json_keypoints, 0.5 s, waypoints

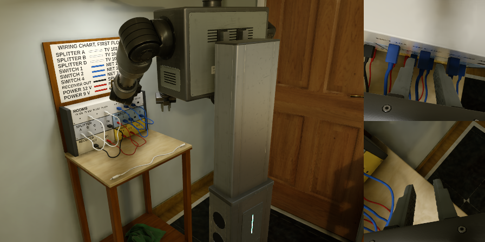R 606 -133 178, 46 -24 -86, -45 -89 0, 27. L 720 50 227, 47 10 -88, 19 -98 -1, 29. Base. Camera -684 632 656, 78 -53 -35, -57 -82 -3
{"right": {"points": [551.3, -104.9, 280.9, 616.9, -112.3, 178.0, 595.8, -154.1, 178.2]}, "left": {"points": [664.0, 38.5, 332.5, 725.0, 26.0, 227.1, 715.9, 74.0, 227.4]}, "base": [0.0, 0.0, 0.000]}

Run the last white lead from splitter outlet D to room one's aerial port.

{"right": {"points": [510.2, -66.4, 247.6, 578.6, -85.4, 148.1, 552.0, -123.9, 148.2]}, "left": {"points": [585.5, 35.8, 351.9, 648.6, 34.2, 247.0, 631.7, 80.0, 247.5]}, "base": [-0.2, 0.0, -0.001]}
